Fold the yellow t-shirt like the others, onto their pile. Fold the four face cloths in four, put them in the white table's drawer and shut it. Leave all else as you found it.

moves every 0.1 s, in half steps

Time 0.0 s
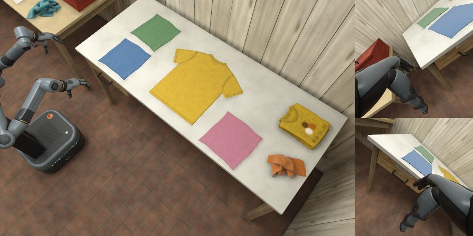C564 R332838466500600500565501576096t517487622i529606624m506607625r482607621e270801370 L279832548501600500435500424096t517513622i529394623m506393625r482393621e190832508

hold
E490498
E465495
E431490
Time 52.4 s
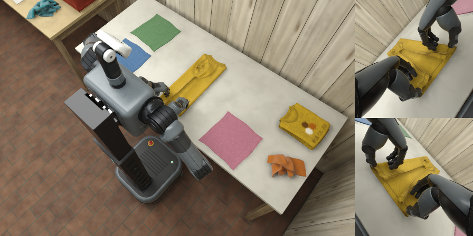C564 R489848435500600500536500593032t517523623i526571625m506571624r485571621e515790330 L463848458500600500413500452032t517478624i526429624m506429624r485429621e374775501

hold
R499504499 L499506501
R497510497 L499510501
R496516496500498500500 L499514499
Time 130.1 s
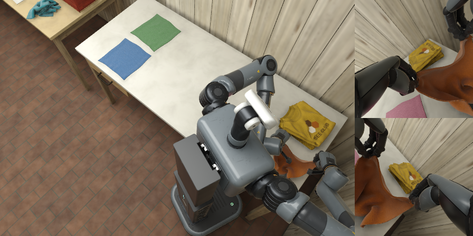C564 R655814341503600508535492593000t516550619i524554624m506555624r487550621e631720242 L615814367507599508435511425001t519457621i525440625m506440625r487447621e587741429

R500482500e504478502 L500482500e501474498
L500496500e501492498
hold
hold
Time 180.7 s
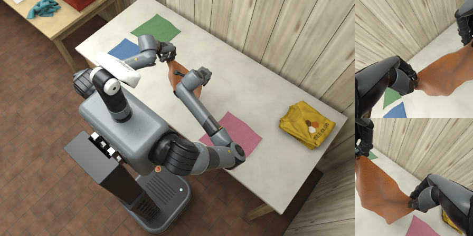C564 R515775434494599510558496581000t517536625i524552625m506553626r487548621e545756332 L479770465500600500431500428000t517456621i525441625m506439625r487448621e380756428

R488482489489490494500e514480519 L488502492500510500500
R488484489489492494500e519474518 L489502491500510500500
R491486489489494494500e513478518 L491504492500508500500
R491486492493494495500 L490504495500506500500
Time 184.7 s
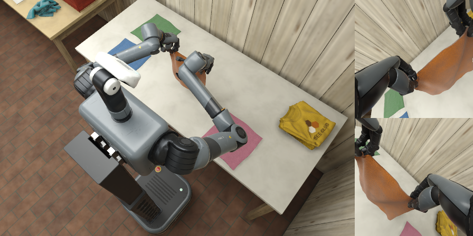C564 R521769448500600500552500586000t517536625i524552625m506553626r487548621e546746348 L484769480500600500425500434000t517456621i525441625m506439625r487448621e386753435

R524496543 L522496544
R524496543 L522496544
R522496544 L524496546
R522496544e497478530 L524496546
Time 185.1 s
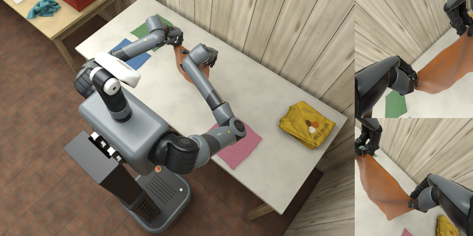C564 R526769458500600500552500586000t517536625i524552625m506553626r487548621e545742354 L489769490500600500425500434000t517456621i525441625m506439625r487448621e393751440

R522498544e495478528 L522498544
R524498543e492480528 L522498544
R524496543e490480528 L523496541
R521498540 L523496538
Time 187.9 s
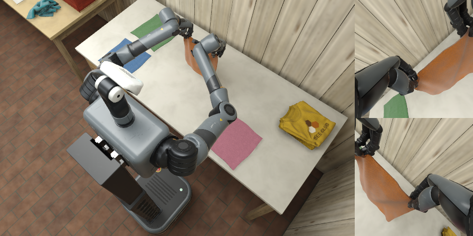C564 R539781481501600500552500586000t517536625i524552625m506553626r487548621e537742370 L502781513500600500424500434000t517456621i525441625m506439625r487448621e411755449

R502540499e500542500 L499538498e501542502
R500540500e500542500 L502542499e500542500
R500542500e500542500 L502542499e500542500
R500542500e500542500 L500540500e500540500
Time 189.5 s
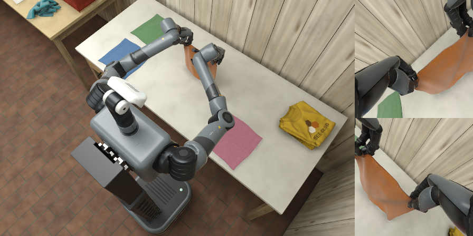C564 R539795481501600500552500586000t517536625i524552625m506553626r487548621e538758370 L502795513500600500424500434000t517456621i525441625m506439625r487448621e411771449

hold
hold
hold
hold
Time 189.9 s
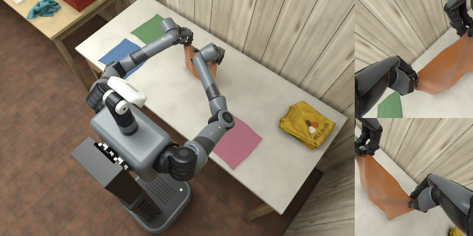C564 R539795481501600500552500586000t517536625i524552625m506553626r487548621e538758370 L502795513500600500424500434000t517456621i525441625m506439625r487448621e411771449

hold
hold
hold
hold
R499500498
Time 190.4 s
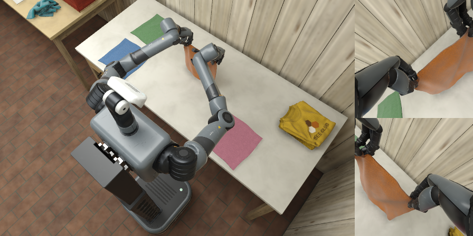C564 R539795481501600500552500586000t517536625i524552625m506553626r487548621e538758370 L502795513500600500424500434000t517456621i525441625m506439625r487448621e411771449

R495504494 L496504495
R492510488 L491510489
R490514485 L488512486
R487514485 L488512486
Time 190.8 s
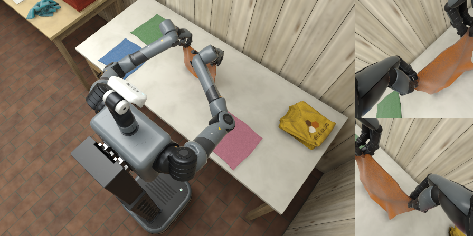C564 R537797479501600500552500586000t517536625i524552625m506553626r487548621e538760368 L500797511500600500424500434000t517456621i525441625m506439625r487448621e409772448

R487516485500500503500 L487516485
R486516483 L486516483
R486518483 L486518483497500500500
R484520482 L484518482
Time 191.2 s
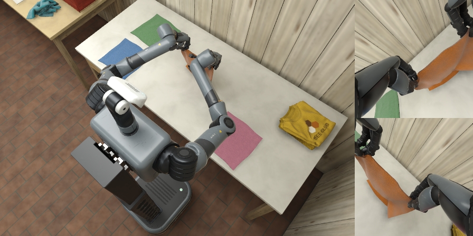C564 R534800476500600500552500586000t517536625i524552625m506553626r487548621e539763366 L497800508500600500424500434000t517456621i525441625m506439625r487448621e405775446

R482522479 L483520480
R482520479 L482522479
R480522477 L480522477
R480524477 L480524477
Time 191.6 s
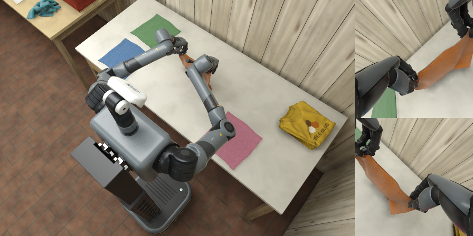C564 R530805471500600500552500586000t517536625i524552625m506553626r487548621e540768362 L493805503500600499425500434000t517456621i525441625m506439625r487448621e399778443

R480526477 L481526475
R482524476 L481526475
R481526475e503514482 L479526476
R478530474e503514482 L478528474
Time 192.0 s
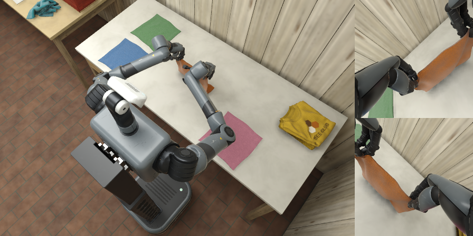C564 R526811466500600500552500586000t517536625i524552625m506553626r487548621e540772358 L489811498500600499425500434000t517456621i525441625m506439625r487448621e394780439

R479530476 L478530474
R479532476 L479532476
R479530476 L479530476
R479532476 L479532476
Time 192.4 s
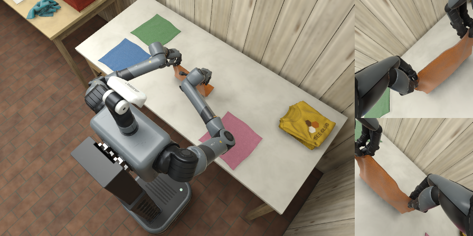C564 R521817461499600500552500586000t517536625i524552625m506553626r487548621e540776354 L484817493500600499425499434000t517456621i525441625m506439625r487448621e388783434

R478532474 L479532473
R478534474499500498500 L479534473
R479534476 L478534474
R479532476 L479534476
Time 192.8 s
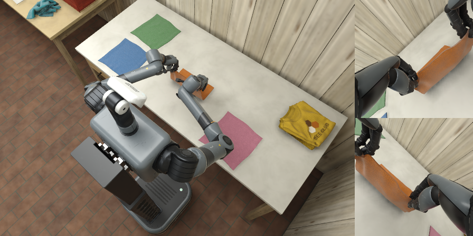C564 R516825456500600500552500586000t517536625i524552625m506553626r487548621e538780350 L480824487500600499425500434000t517456621i525441625m506439625r487448621e383785428

R481534475 L479532476
R479534476 L481532475
R479534476 L479534476
R479532476e498510486 L479534476
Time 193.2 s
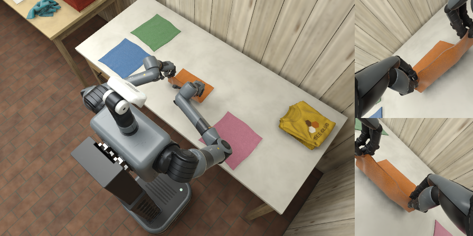C564 R512832450500600500552500586000t517536625i524552625m506553626r487548621e537784346 L475831482500600499425500434000t517456621i525441625m506439625r487448621e378786423

R480534477 L479534476
R482532479 L480532477
R482532479 L482530479
R482530479 L483530478
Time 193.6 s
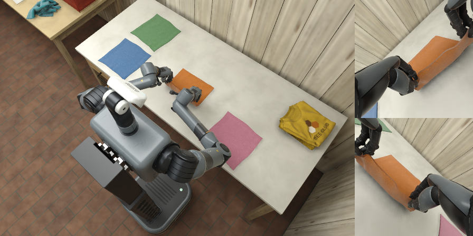C564 R508839446500600500552500586000t517536625i524552625m506553626r487548621e536787343 L471839478500600499425499434000t517456621i525441625m506439625r487448621e374787417

R480528477 L482528476
R482524479 L480524477
R483524478 L482522479
R483522478 L482522479
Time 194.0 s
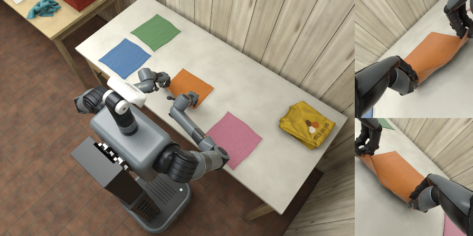C564 R504845441500600500552500586000t517536625i524552625m506553626r487548621e534789339 L467844473500600499425500434000t517456621i525441625m506439625r487448621e371788412

R483518480 L483520480
R483518480 L483518480
R483516480 L483518480
R483516480e498504491 L483516480
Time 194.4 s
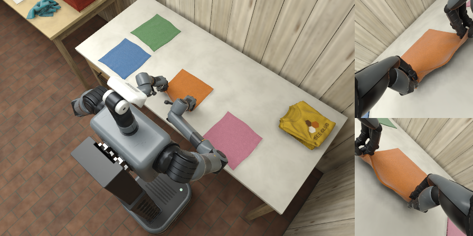C564 R500848437500600500552500586000t517536625i524552625m506553626r487548621e532791336 L463848469500600499425500434000t517456621i525441625m506439625r487448621e368788407

R484514482e499504493 L484514482
R486512483e498504491 L486512483
R488512486 L490510485
R490510488 L490510485
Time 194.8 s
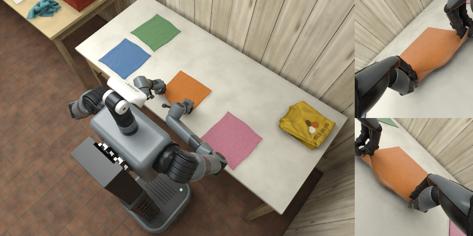C564 R497851433500600500552500586000t517536625i524552625m506553626r487548621e532792335 L460851465500600499425500434000t517456621i525441625m506439625r487448621e366787404

R492506491 L492506491
hold
hold
hold
hold
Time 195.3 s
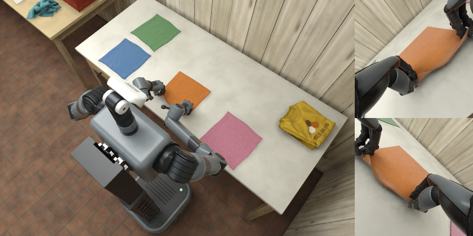C564 R496852432500600500552500586000t517536625i524552625m506553626r487548621e531793334 L459852464500600499425499434000t517456621i525441625m506439625r487448621e365787403

R503490503 L503490503
R504480505498500501500 L504480505498500501500
R507474508 L507474508498500504500
R509474508498500501500 L508472509497500505500
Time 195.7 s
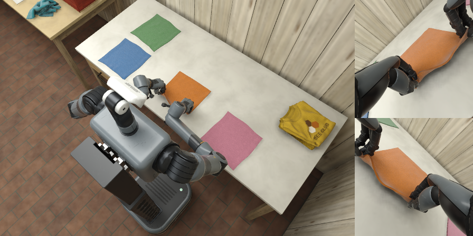C564 R497848433499600499552501586000t517536625i524552625m506553626r487548621e532792335 L460848465498600498425497434000t517456621i525441625m506439625r487448621e365786405

R511472509498500501500 L510470512495500504500
R510470512497500503500 L510470515494500505500
R513466518 L513466518494500505500
R516466521497500503500 L516466518495500504500
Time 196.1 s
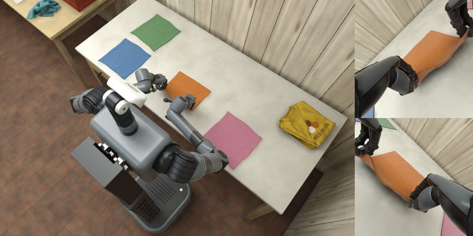C564 R499842436498600498552503585000t517536625i524552625m506553626r487548621e533790337 L462842468495600494425493434000t517457621i525441625m506439625r487448621e367785411

R518466521e514484519 L518468521495500504500
R524466524497500503500 L521468527494500505500
R526470527497498503500 L523470530492500507500
R528472532497498503500 L526470533494498505500
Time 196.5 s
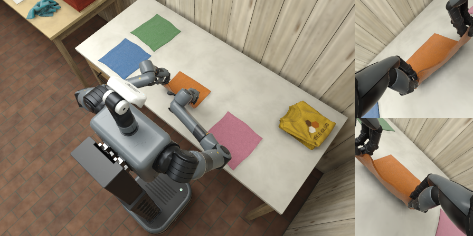C564 R505834442496600495551506586000t517536625i524552625m506553626r487548621e536787341 L467834474491599490425486435000t517457621i525441625m506439625r487448621e372785420

R530476535497500503500 L527476535494498505500
R531482536497500503500 L530482535494500505500
R533486538497500503500 L533486538492500507500
R534492536497500503500 L531492539494500508500
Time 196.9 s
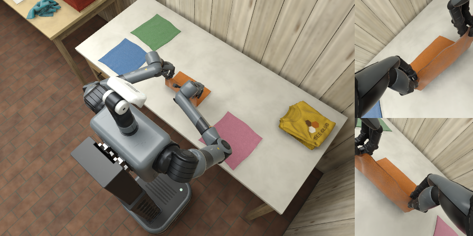C564 R511831449494600493551510586000t517536625i524552625m506553626r487548621e537784347 L473831481487598484427480435000t517457621i525441625m506439625r487448621e382784429

R537498539497500503500 L531498542495500507500
R537504539497500503500 L533504541494498505500
R533508538497500503500 L531510539494498505500
R531514536498500504500e497480530 L529514536494500505500
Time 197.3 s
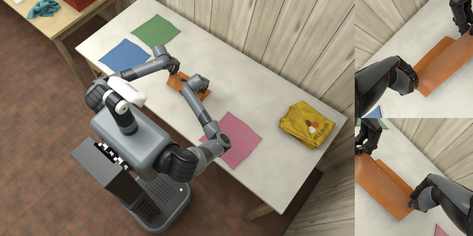C564 R519832458492599490551513585000t517536625i524552625m506553626r487548621e536780353 L480832490482596480428473436000t517457621i525441625m506439625r487448621e393783436

R532520533 L527518535494500505500
R529524530498500501500 L528524532494500505500
R526528527497500503500 L523528530495498507500
R522530526497500503500 L521530527497498505500
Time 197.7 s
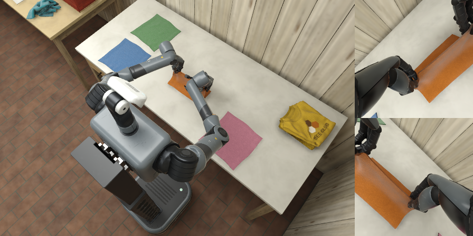C564 R525838464489599487550516585000t517536625i524552625m506553626r487548621e533777359 L485837497478594475430467437000t517457621i525441625m506439625r487448621e404781441

R520530523498500501500 L518532524495500504500m500514494
R517532520498500501500 L516532521495500504500
R514532517498500501500 L514530517495500504500
R513530512498500501500 L510530512495500504500
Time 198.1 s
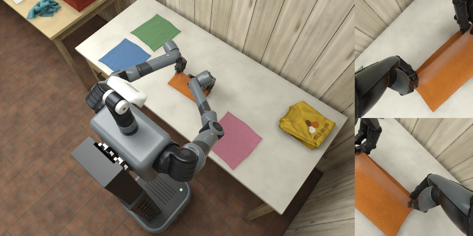C564 R529845469488598486550518585000t517536625i524552625m506553626r487548621e528774365 L489844501475592471431462438000t517457621i525441625m506439625r487448621e414780443

R511530509498500501500 L509530511497500503500
R508528509498500501500 L506526510498498504500
R505526506 L505524509498498504500
R504520505498500501500 L505522506497500503500
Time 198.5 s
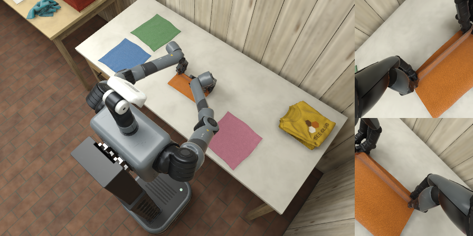C564 R530850470487598484550520584000t517536625i524552625m506553626r487548621e523773370 L490850503473591469433459439000t517457621i525441625m506439625r487448621e422779443

R503512503 L503514503
R501504502
hold
hold
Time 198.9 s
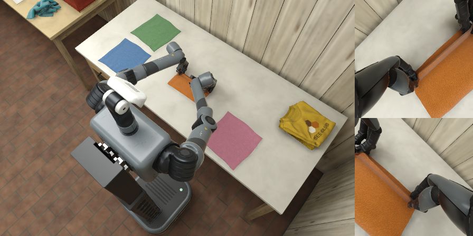C564 R531851471487598484550520584000t517536625i524552625m506553626r487548621e520772371 L491851503472591468433458439000t517457621i525441625m506439625r487448621e424778443

hold
hold
R501500502t505539480i498478489m500487493r500501500 L501500502t504473486i498520491m500513494
R503498503t502527489i499487494m500492495r500503500e504492505 L503498503t502486494i499512495m500508496r500497500
R505498506t500506497i500502499m500503498r499511501e502488509 L507496508t500508501i500498499m500498499r499489500
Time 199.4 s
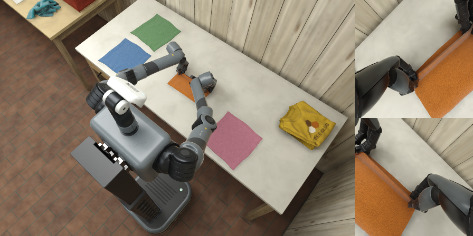C564 R531851471487598484550521584000t517536625i524552626m506553626r487549621e521771372 L491851503472591469433458439001t517457621i525441625m506439625r487447621e424778443

R509496508t500504499m500501499r500505500e495484512 L509496511t500509502i500499500m500501499r499493500
R509492511t499498499i501506499m500506499r499508500e490482516 L512492511t500516502i501493500m500495499r499491500
R509484513t499491499i501512498m500511499r499510499e493480517 L510486512t500519502i501487500m500490500r499490500
R509474511t499483498i502519497m500517498e509482508 L508476509i501488500m500488500r499487500
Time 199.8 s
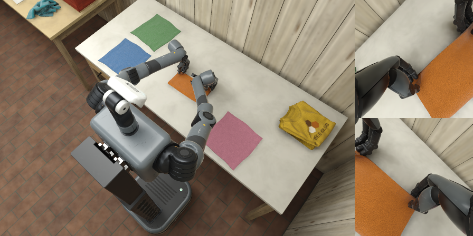C564 R533850473487598484550521584005t517536624i524557625m506557625r487557621e519768375 L493850505472591468433458439015t517469623i525437625m506437624r486438621e428776444

R508464509t500484500i502516500m500515500r499513500e523486499 L507466508t500508500r499491500
R504474505t500490500i501508501m500508500r499511500e519492497 L503474503
Rm500503501e506496498
R500500500
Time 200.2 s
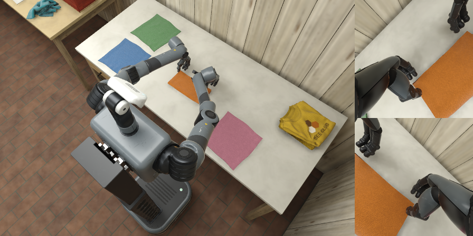C564 R534845474487598484550521584037t517520623i526574624m506573624r485573621e523766375 L494845506472591469433458439036t517479623i526427625m506427624r485427621e428775445

hold
hold
R499486490504494499500 L496488498506502495500
R500472482509486498500 L489474496509504489500
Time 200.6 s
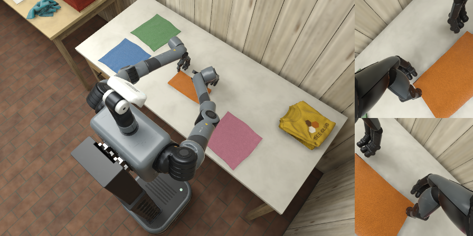C564 R534844474487598485548519585038t516520623i526574624m506574625r485574621e525766373 L494844507473592470432460439036t517479623i526427625m506427624r485427621e426775445

R502464472512480495500 L478466496514506485500
R499462469513476494500 L472462495515508481500
R500468466513474494500 L464464495517510480500
R500476466513472494500 L458468497517512480500
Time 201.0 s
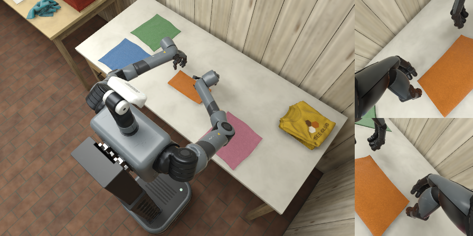C564 R534837468494599492534509594038t516520623i526574624m506574625r485574621e540769360 L488837506484597482424476439036t517479623i526427625m506427624r485427621e409780443

R502488466510468496500 L449474496514514483500e415500484
R504496465506466498500 L444476496511518488500
R507498468506466498500 L436480497508518491500
R506500471506466498500 L432486498508518491500
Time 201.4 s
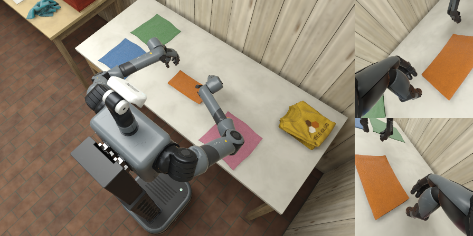C564 R535835461498600497510503599038t516520623i526574624m506574625r485574621e549768350 L477831506493599493415490448036t517479623i526427625m506427624r485427621e391779439

R507500475504468499500 L429490498508516491500
R506498479503472497500 L432490498506514492500
R506498482503478497500 L439494500505512493500
R504500486502482499500 L450498501505510493500
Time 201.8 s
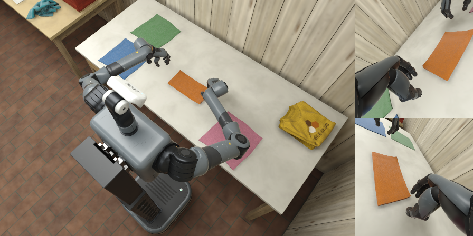C564 R536835456500600500489500599038t516520623i526574624m506574625r485574621e553766346 L462829506499600499410498457036t517479623i526427625m506427624r485427621e378776435

R503502492500488500500 L470500499
hold
hold
hold
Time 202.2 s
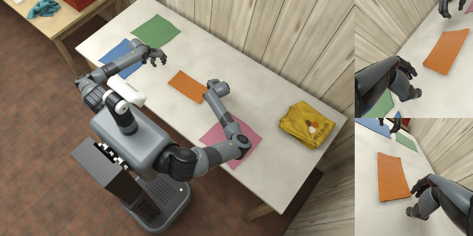C564 R536836455500600500484500599038t516520623i526574624m506574625r485574621e554765345 L459829506501600500409501459036t517479623i526427625m506427624r485427621e375775433

R500498500
hold
L497500500
hold
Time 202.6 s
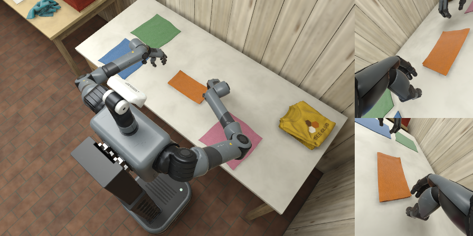C564 R536836455500600500484500599038t516520623i526574624m506574625r485574621e554765345 L459829506500600500409500459036t517479623i526427625m506427624r485427621e375775433

hold
hold
R508498493500502500500 L504504499500508500500r500499500
R515496487500506500500 L510506496500516500500t500501500i500499500m500499500
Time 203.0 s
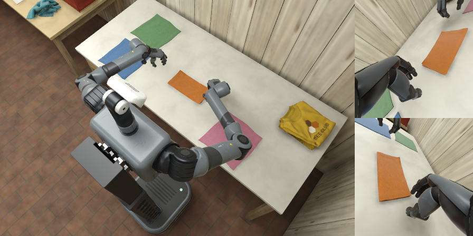C564 R537835454500600500485500599038t516520623i526574624m506574625r485574621e555765345 L459830506500600500407500462036t517480623i526427625m506427624r485426621e375775433

R520494480500508500500e514494480 L513506494502520499500
R522494476500508500500 L516508494500522497500t500502500i500498500m500499500r500499500
R529492472500508500500 L516510494500524497500i500499500m500499500
R530492471500508500500 L519510494500526497500i500499500m500499500r500498500
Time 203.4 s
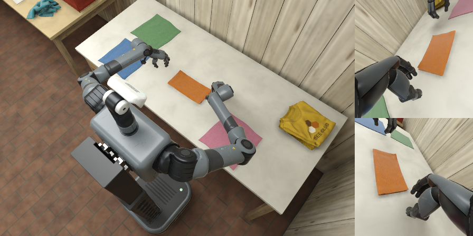C564 R542834449500600500491500600038t516520623i526574624m506574625r485574621e558764339 L462832505502600500403502476039t517481623i526426625m506426625r485426621e378775436

R534492465500510500500 L520514493500530497500i500499500m500499500r500499500
R538494462500510500500 L523516493500532497500t500501500i500498500m500498500r500498500
R543494458500510500500 L525516492499532498500m500499500r500499500
R544494453500512500500 L525516492500532497500t500502500m500498500r500499500
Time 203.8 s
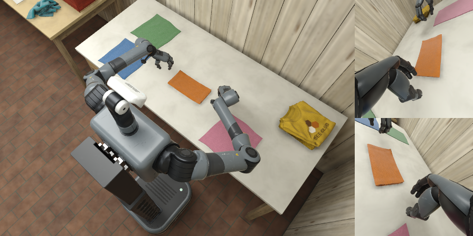C564 R551832440500600500499500600038t516520623i526574624m506574625r485574621e561763330 L467836503504600499400504503041t517482623i526424625m506424625r485424621e384775439

R547496451500514500500 L525518489500534497500m500499500r500499500
R549498450500514500500 L525518489500536497500
R551500445500518500500 L526520490500536497500
R552500444498524501500e507490447 L527520492500534497500
